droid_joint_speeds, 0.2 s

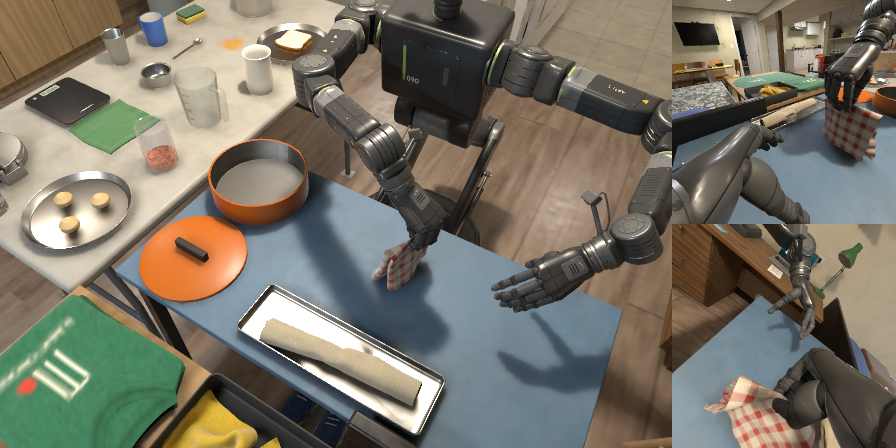R joints 102 -8 -83 54 105 -64 -28, 535 200 909, 0 -1 -100, 6 100 -1, 0, tips 15 32 124, 21 47 125, 2 48 125, -12 47 122, -27 49 110. L joints 113 83 -112 87 145 -49 -28, 504 397 881, -3 -59 -81, -95 28 -17, 96, tips 15 12 123, 21 -104 125, 4 -106 126, -13 -106 122, -28 -105 102. Torso joints 180. Base. Camera 1166 395 1691, -55 -35 -76, -54 84 0

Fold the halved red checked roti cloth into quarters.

[0.14, -0.67, 0.02, -0.98, 0.17, -0.11, -0.31, 1.00, 0.000, 0.000, 0.000, 0.000, 0.000, 0.000, 0.000, 0.000, 0.000, 0.000, 0.000, 0.000, 0.000, 0.000, 0.000, 0.02, 0.01, 0.01, 0.01, -0.02, -0.01, 0.02, 0.00, 0.000, 0.000, 0.000, 0.000, 0.000, 0.000, 0.000, 0.000, 0.000, 0.000, 0.000, 0.000, 0.000, 0.000, 0.000, -0.004, 0.000, 0.000, 0.00]
